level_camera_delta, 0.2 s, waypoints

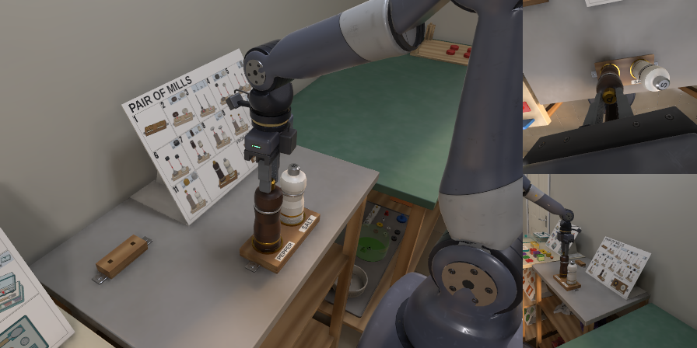R 17 463 631, 0 100 0, 41 0 91, 24. Base. Camera 648, 0 58 82, 100 -1 0

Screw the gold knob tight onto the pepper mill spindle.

R500500500500502500476 B500500500
